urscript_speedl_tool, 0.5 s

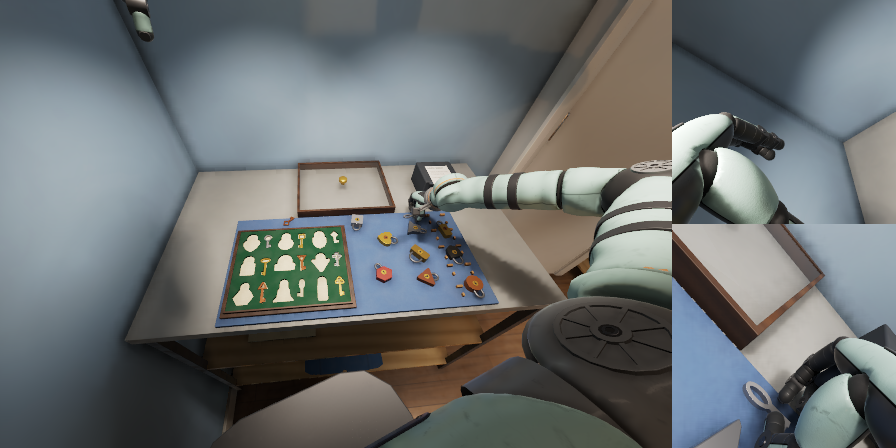R 256 551 520, 0 100 -1, -14 1 99, 4, tips 15 26 91, 15 50 92, 5 36 62. L -195 48 320, -18 98 7, 47 15 -87, 81, tips 13 10 103, 18 -89 104, 3 -90 105. Base. Head -22 45. Camera 564, 2 76 65, 100 -3 0

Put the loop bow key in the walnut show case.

speedl(in_tool([0.000, 0.000, 0.006, 0.00, 0.00, 0.00]), a=5) # right
rq_move(255) # right
set_thumb([0.000, 0.014, -0.002]) # right
set_index([0.002, -0.011, -0.001]) # right
set_middle([0.000, 0.000, 0.000]) # right
speedl(in_tool([0.000, 0.000, 0.000, 0.00, 0.00, 0.00]), a=5) # left
rq_move(0) # left
set_thumb([0.000, 0.000, 0.000]) # left
set_index([0.000, 0.000, 0.000]) # left
set_middle([0.000, 0.000, 0.000]) # left
set_base([0.000, 0.000, 0.000])
set_head([0.00, 0.00])
